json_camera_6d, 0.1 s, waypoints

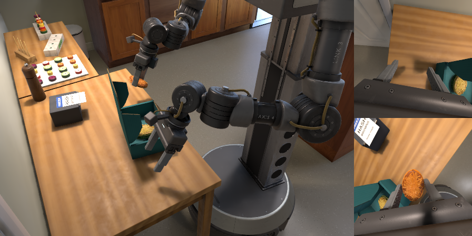R -152 -149 1105, -35 77 53, 27 -46 84, 56. L -64 108 785, -46 78 42, -35 -60 72, 76. Base. Camera 707, -2 -76 -65
{"right": {"position": [-0.152, -0.149, 1.105], "rotation": [-0.898, -0.437, 0.045, 0.268, -0.464, 0.844], "gripper": 0.056}, "left": {"position": [-0.064, 0.108, 0.785], "rotation": [-0.813, -0.181, -0.554, -0.354, -0.600, 0.717], "gripper": 0.076}, "base": [0.000, 0.000, 0.000]}

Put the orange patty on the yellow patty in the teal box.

{"right": {"position": [-0.112, -0.094, 1.037], "rotation": [-0.936, -0.294, -0.192, -0.009, -0.527, 0.850], "gripper": 0.052}, "left": {"position": [-0.065, 0.109, 0.785], "rotation": [-0.813, -0.180, -0.554, -0.355, -0.601, 0.716], "gripper": 0.076}, "base": [0.000, 0.000, 0.000]}
